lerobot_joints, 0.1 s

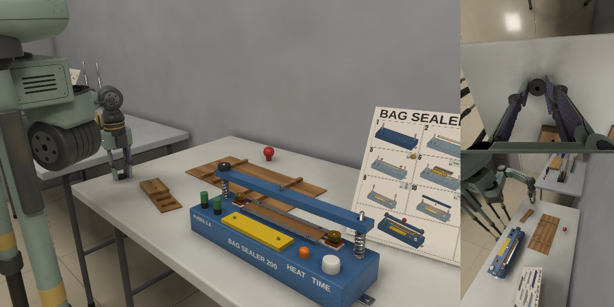R joints -115 93 87 134 -94 -90 75, 458 259 20, 0 0 -100, 100 -6 0, 29. Torso joints 604. Base. Camera -25 -796 462, 64 70 -33, 73 -68 -4
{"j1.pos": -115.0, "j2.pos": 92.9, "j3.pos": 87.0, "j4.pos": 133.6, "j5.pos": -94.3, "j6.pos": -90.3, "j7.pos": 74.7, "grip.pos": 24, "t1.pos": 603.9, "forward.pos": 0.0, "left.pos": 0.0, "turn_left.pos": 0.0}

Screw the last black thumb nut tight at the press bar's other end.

{"j1.pos": -115.0, "j2.pos": 92.9, "j3.pos": 86.9, "j4.pos": 133.6, "j5.pos": -94.3, "j6.pos": -90.3, "j7.pos": 74.7, "grip.pos": 19, "t1.pos": 603.9, "forward.pos": -1.7, "left.pos": 0.0, "turn_left.pos": 0.0}
